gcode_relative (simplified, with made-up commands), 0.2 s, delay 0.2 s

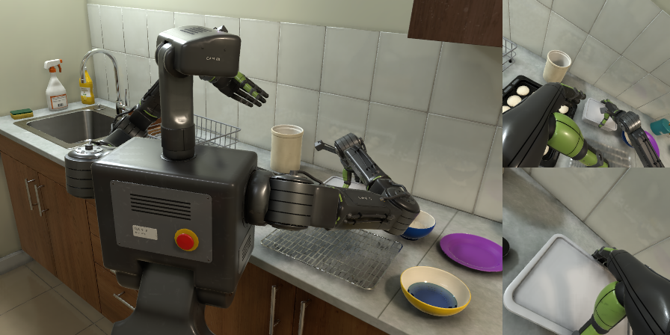R 615 -338 953, 1 -1 -100, 93 -36 1, 96, tips 15 -26 115, 21 120 115, 4 121 116, -13 121 113, -28 111 97. L 473 -55 1281, -8 -87 -49, -97 -5 24, 96, tips 15 12 123, 21 -106 124, 4 -106 125, -13 -107 122, -28 -104 102. Base. Camera -681 -322 1575, 89 22 -40, 25 -97 3

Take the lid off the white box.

T1 G91 G1 X-0.2 Y0.6 Z7.4
T1 M100 (thumb) -0.2 -4.9 -3.9
T1 M100 (index) 0.0 5.9 -4.9
T1 M100 (middle) 0.0 5.3 -3.9
T1 M100 (ring) 0.0 4.1 -3.1
T1 M100 (little) 0.0 2.6 -2.6
